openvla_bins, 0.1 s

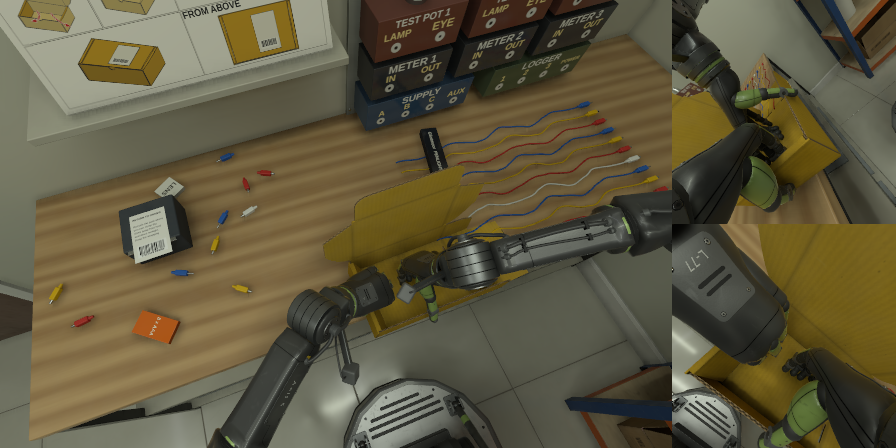R 167 148 707, 12 73 67, -41 -58 70, 89, tips 16 -11 123, 20 92 126, 2 94 124, -12 93 121, -28 93 108. L 72 154 709, 1 20 98, -93 37 -7, 21, tips 9 -22 123, 21 -58 124, 4 -58 124, -13 -58 121, -27 -60 110. Base. Camera 1539, -1 -43 -90

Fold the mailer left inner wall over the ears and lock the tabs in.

128 128 128 128 128 128 229 128 128 128 128 128 128 128 128 128 128 128 128 128 128 128 127 129 128 124 126 129 6 128 127 127 128 129 127 128 128 128 128 128 128 128 128 128 128 128 128
